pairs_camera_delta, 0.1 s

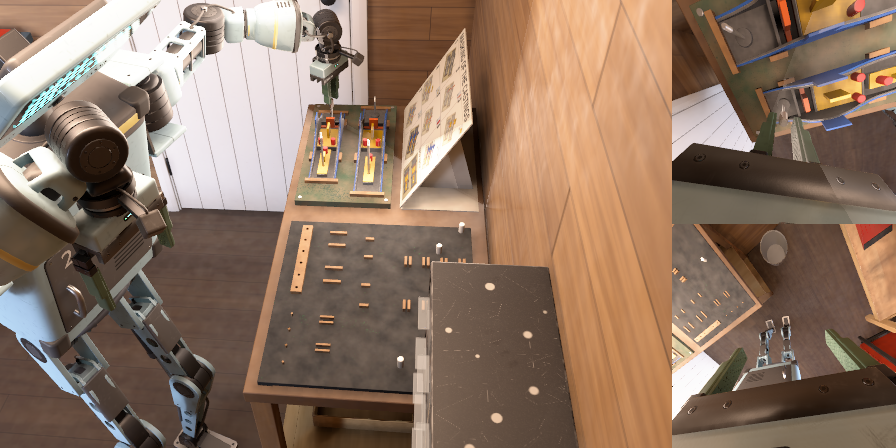R -261 58 861, 5 71 70, -47 64 -61, 110. L -13 -351 1810, 5 71 70, -59 59 -55, 22. Base. Camera 1124, -5 -71 -70

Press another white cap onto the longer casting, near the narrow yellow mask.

R: position x=+0 y=+0 z=+0 | L: position x=+5 y=-11 z=-26 rotation rx=+0.1 ry=-0.1 rz=+0.0 | base forward=+0 left=+0 turn_left=+0.0
